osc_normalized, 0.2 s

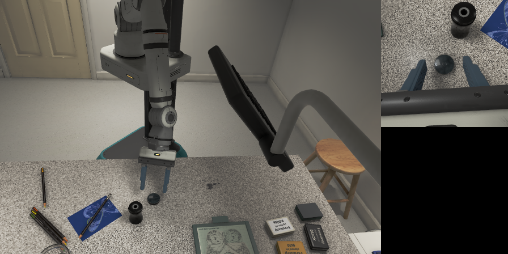R 474 545 802, 51 32 -80, 54 -84 1, 60. Camera 869 914 1481, -66 -43 -62, -61 79 10

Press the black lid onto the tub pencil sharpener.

[-0.008, 0.005, -0.047, 0.000, 0.000, 0.000, -0.08]
